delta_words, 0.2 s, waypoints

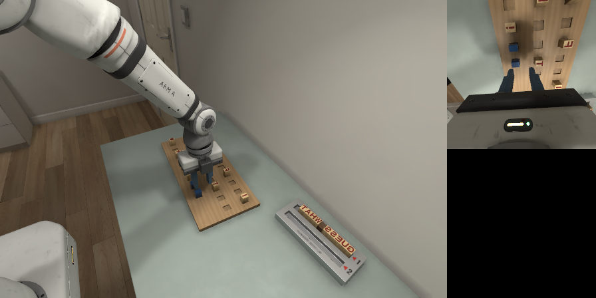R -55 498 433, 1 100 0, 89 -1 46, 32. Base. Camera 1417, 1 65 76, 100 -1 0

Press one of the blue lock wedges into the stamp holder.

R left 17 down 12 away 3 cw 1 B500500500
